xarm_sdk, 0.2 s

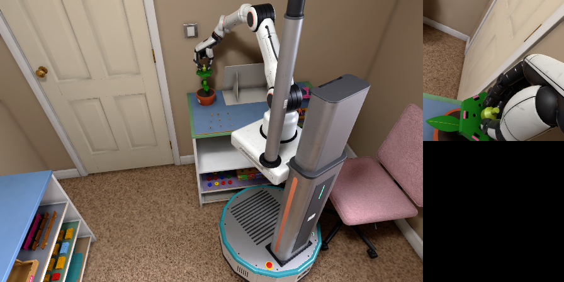R 762 -21 1018, -2 1 -100, 70 71 -1, 17, tips 22 47 177, 34 86 178, 8 86 178, -14 58 82, -31 58 74. Base. Camera -574 730 1766, 64 -37 -67, -53 -85 -4
arm.set_servo_cartesian([761.6, -21.0, 1018.1, -179.6, -1.3, 135.4])
arm.set_gripper_position(106)
arm.move_thumb(21.8, 47.3, 176.6)
arm.move_index(33.9, 85.6, 177.9)
arm.move_middle(8.4, 85.5, 177.6)
arm.move_ring(-13.9, 58.3, 81.5)
arm.move_little(-30.7, 58.4, 74.0)
base.move(0.0, 0.0, 0.0)

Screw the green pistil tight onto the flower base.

arm.set_servo_cartesian([761.9, -19.9, 1019.2, -180.0, -0.4, 118.7])
arm.set_gripper_position(13)
arm.move_thumb(23.5, 66.8, 170.6)
arm.move_index(32.2, 76.5, 174.9)
arm.move_middle(8.1, 77.9, 174.5)
arm.move_ring(-14.4, 59.4, 80.4)
arm.move_little(-30.3, 58.7, 73.0)
base.move(0.2, 0.0, 0.0)
